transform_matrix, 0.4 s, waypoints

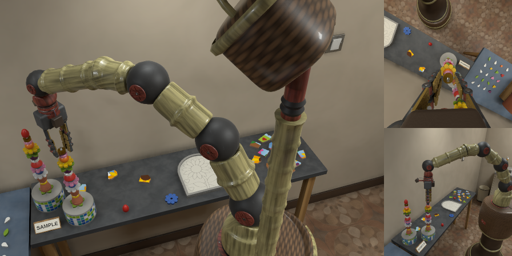R 734 -108 1116, 0 -1 -100, 40 92 -1, 36. Base. Camera -21 705 2047, 24 -73 -64, -95 -30 -1
matrix: -0.917 0.400 0.002 0.734 0.400 0.917 -0.008 -0.108 -0.005 -0.007 -1.000 1.116; gripper: 0.036
base: 0.000 0.000 0.000

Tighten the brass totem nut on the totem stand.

matrix: -0.917 0.398 0.000 0.734 0.398 0.917 -0.008 -0.108 -0.003 -0.007 -1.000 1.115; gripper: 0.017
